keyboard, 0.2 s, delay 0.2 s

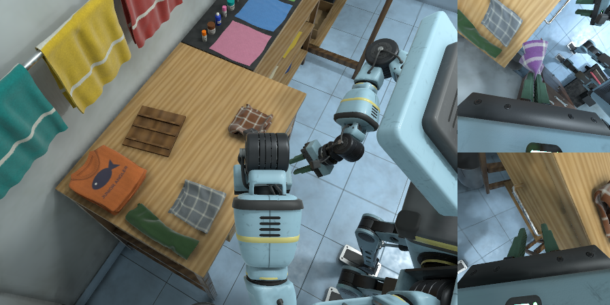R 206 1055 518, -66 74 7, -56 -56 62, 31. L 55 721 280, 0 100 1, 100 0 2, 4. Base. Camera 1811, -1 88 48, 100 2 0

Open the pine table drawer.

R> a6 f17 w2 i2 q4 j2
